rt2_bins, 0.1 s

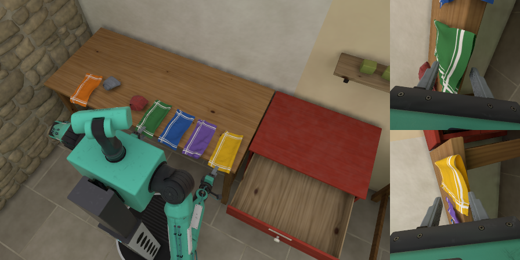R 394 -274 827, 95 0 -31, -31 0 -95, 49. L 442 269 800, 95 0 -30, -30 -2 -95, 59. Base. Camera -223 -524 2385, 45 27 -85, 47 -88 -4

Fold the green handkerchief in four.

0 128 128 128 128 128 128 141 128 128 130 128 128 128 140 128 128 128
